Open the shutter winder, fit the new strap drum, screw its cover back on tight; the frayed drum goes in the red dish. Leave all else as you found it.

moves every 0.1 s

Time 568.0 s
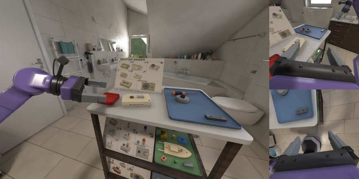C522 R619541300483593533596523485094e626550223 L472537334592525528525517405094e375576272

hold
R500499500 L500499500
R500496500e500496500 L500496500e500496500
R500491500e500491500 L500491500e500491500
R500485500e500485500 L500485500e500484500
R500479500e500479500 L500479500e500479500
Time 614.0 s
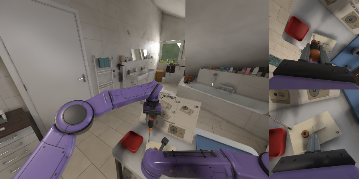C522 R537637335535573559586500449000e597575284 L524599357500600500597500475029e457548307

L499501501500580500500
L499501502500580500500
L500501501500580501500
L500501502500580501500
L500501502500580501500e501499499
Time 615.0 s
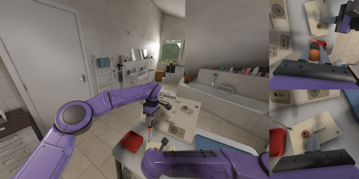C522 R537637335535573559586500449000e597575284 L524599357500600500434500425029e456549308

L500507501500482500500
L501505502499453500500
L502503501499433501500
L501503501499424500500
L502503500500422500500
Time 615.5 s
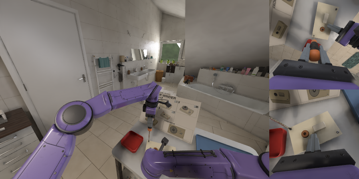C522 R537637335535573559586500449000e597575284 L524600357500600500484500401029e456549308

L502503501500421500500e502497498
L502503502499421500500
L502503503499421500500
L502503503499421500500
L502503502500421500500
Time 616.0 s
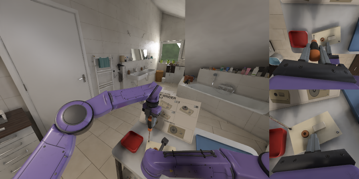C522 R537637335535573559586501449000e597575284 L524600357500600500581500441029e457549308

L501503502500421500500
L501503503500422500500
L501503504499422500500
L501503504499421500500e505498497
L500503504499421500500
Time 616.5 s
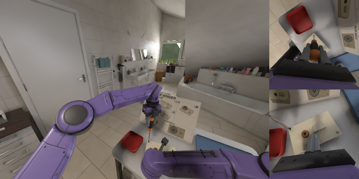C522 R537637335535573559586500449000e597575284 L525600357500600500589500545029e457548307

L500503503500421500500
L500503503500421500500
L500503504499421501500
L499503504499421500500
L498503503499421500500
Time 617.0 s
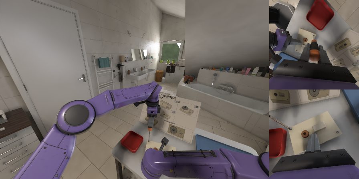C522 R537637335535573559586501449000e597575284 L524600358500600500511500599029e459547307

L498503502500421500500
L500503502500425501500
L500503501500446501500
L500503503499470501500
L500503503
